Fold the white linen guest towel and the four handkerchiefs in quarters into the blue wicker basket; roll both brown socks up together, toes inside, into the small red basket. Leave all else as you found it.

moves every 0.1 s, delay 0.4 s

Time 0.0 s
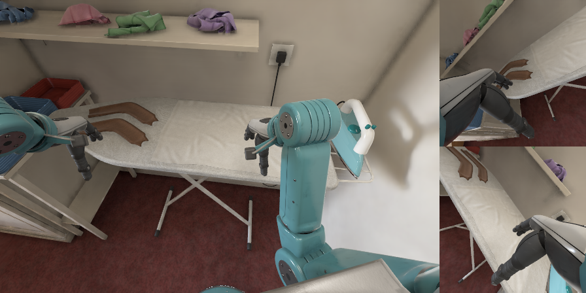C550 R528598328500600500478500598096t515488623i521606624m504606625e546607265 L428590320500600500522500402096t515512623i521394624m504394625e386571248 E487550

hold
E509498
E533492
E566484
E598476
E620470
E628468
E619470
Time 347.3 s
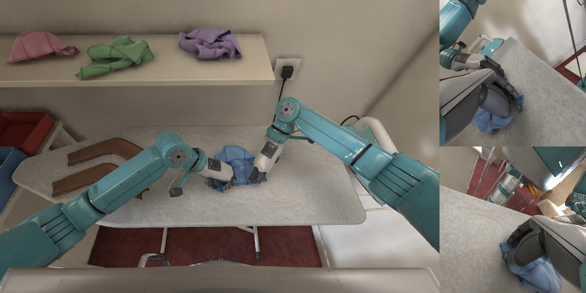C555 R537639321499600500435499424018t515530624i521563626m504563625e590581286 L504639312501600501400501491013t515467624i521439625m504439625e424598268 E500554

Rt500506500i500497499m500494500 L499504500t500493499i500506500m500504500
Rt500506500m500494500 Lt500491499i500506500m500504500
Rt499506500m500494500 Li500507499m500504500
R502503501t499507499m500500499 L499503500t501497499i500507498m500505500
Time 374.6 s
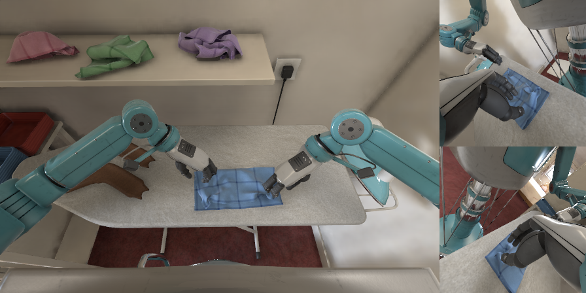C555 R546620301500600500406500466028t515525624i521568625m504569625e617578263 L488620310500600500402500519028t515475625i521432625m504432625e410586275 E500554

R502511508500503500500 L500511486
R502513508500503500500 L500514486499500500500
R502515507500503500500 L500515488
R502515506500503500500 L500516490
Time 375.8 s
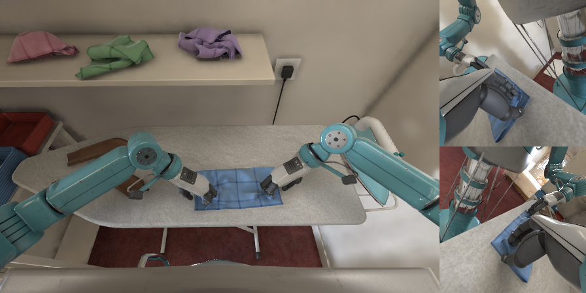C555 R547636307500600500403500475028t515525624i521568625m504569625e614583262 L488636300500600500402500519028t515475625i521432625m504432625e408591266 E500554

hold
R501500500 L499500500
R502500500 L498500501
R503500500 L496500501
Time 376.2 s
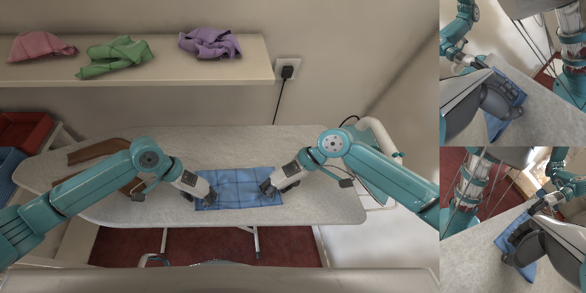C555 R547638307500600500403500475028t515525624i521568625m504569625e614584261 L488639300500600500402500519028t515475625i521432625m504432625e408592266 E500554

R505500499 L495500501i500500501
R506500499 L494500501
R506500499 L493500502500499501500
R506500498 L493501502i500501500
R506500498i500501500 L493501502
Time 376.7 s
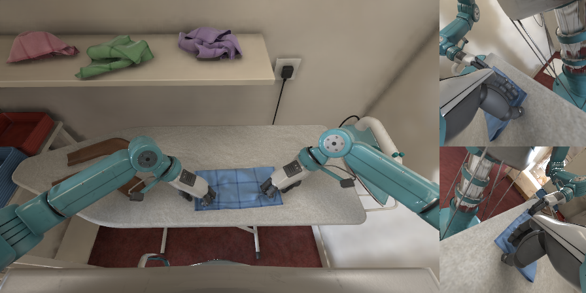C555 R548638306500600500403500475028t515525624i521568625m504569625e614584261 L487639300500600500402500519028t515475625i521431625m504432625e408592265 E500554

R506500499 L494501501i500502499
R505500499 L494501501
R504500499 L495501501i500502499
R503500500i500499500
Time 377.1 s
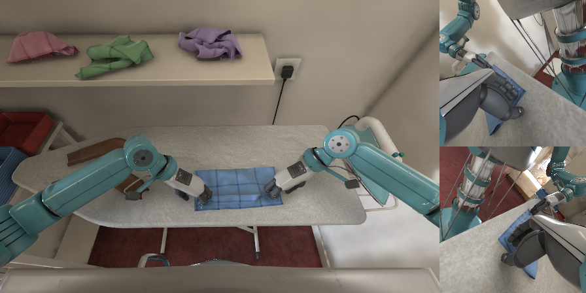C555 R551638306500600500403500475028t515525624i521568625m504569625e616583260 L484638301500600500402500518029t515475625i521430626m504432625e406591265 E500554

L499500500501500500500
hold
hold
hold
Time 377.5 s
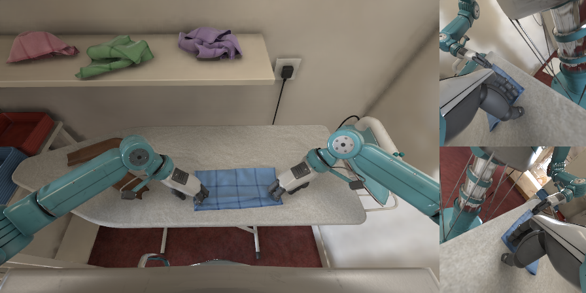C555 R553638305500600500403500475029t515525624i521569626m504569625e617582259 L482639301500600500402500518028t515475625i521432625m504432625e404590264 E500554

R500499500i500501500m500501500 Li500499501m499499501
R500494500t500499500 L499495500t500501500i500498501m499498501
R500489500e505493502 L498489501i500497500
R500484499500501500500i500501500m500501500 L499483501i500498500m500499500
R499481498 L501481503499499500500t500501500
R492480496500503500500 L508480510499496500500
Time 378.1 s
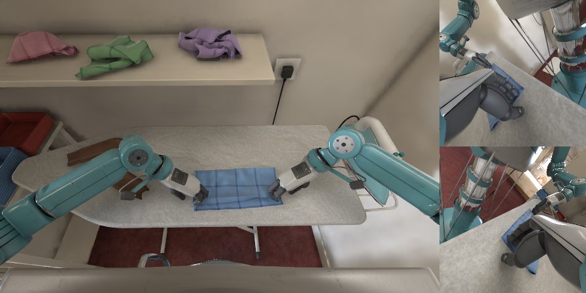C555 R553638305500600500403500475029t515525624i521568626m504569625e617582258 L482639301500600500402500518028t515475625i521432625m504431625e404590264 E500554

R483482494500504500500 L516481518500494500500i500501500
R476485492499504500500 L522484523500493500500
R472489491499505500500 L526488526500493500500
R472494492500505500500 L527493524500493500500
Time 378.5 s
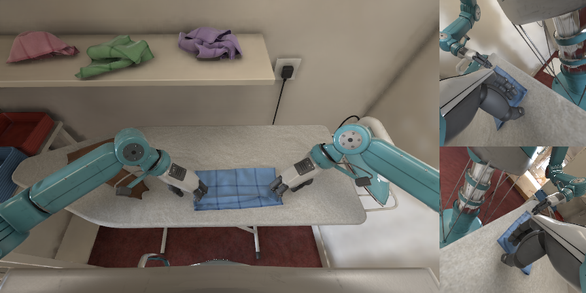C555 R553632305500600500403500476031t515524624i521570626m504570625e619579259 L481632302500600500401500517031t515476625i521430626m504430626e403588266 E500554

R473498493500506500500 L527498520500493500500
R473500493500506500500 L528500517500494499500
R474501494500506501500 L529501516501494499500
R477501495500506501500 L528502513501495500500
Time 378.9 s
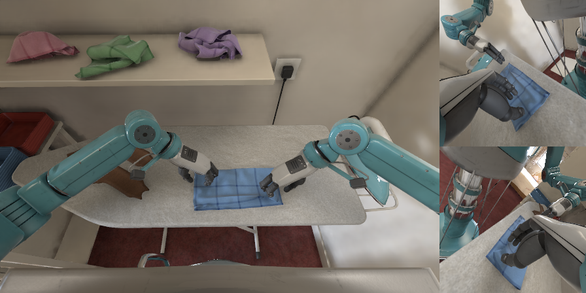C555 R543625302500600500402500482031t515524624i521570626m504570625e618580261 L490625311500600500400500508031t515476625i521430626m504430626e411588274 E500554

R480502495500505500500 L525502510501496500500
R484502496500504500500 L520502508501497500500
R488502498 L514502505500497500500
R494501499 L507501502
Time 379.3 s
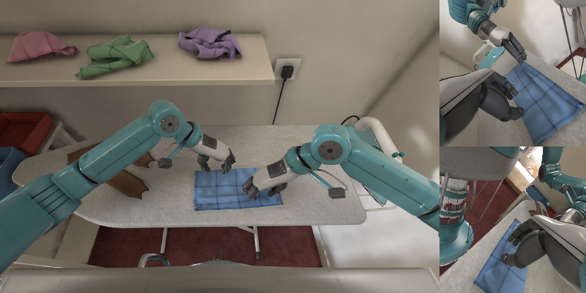C555 R532625299500600500400500491031t515524624i521570626m504570625e612584263 L503625319500600499400500498031t515476625i521430626m504430626e423589280 E500554

hold
hold
hold
R499502500500501500500 L502501500
